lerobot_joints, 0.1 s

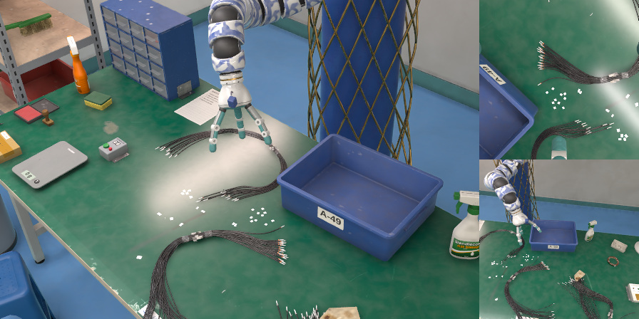R joints 32 9 30 24 73 -32 113, 612 -655 371, 43 -1 -90, -63 -72 -29, 142, tips 0 -82 147, 71 41 147, -71 41 147. Torso joints 824. Camera 1927 -921 1364, -77 15 -62, 24 97 -6
{"j1.pos": 31.6, "j2.pos": 9.3, "j3.pos": 29.8, "j4.pos": 24.4, "j5.pos": 72.8, "j6.pos": -32.4, "j7.pos": 113.0, "grip.pos": 100, "thumb_x.pos": 0.0, "thumb_y.pos": -81.8, "thumb_z.pos": 146.7, "index_x.pos": 70.7, "index_y.pos": 40.7, "index_z.pos": 146.8, "middle_x.pos": -70.7, "middle_y.pos": 40.7, "middle_z.pos": 146.8, "t1.pos": 824.0}

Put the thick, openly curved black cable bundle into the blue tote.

{"j1.pos": 31.6, "j2.pos": 9.3, "j3.pos": 29.8, "j4.pos": 24.4, "j5.pos": 72.8, "j6.pos": -32.4, "j7.pos": 112.9, "grip.pos": 100, "thumb_x.pos": 0.0, "thumb_y.pos": -80.8, "thumb_z.pos": 146.7, "index_x.pos": 69.7, "index_y.pos": 40.8, "index_z.pos": 146.8, "middle_x.pos": -69.7, "middle_y.pos": 40.7, "middle_z.pos": 146.8, "t1.pos": 824.0}
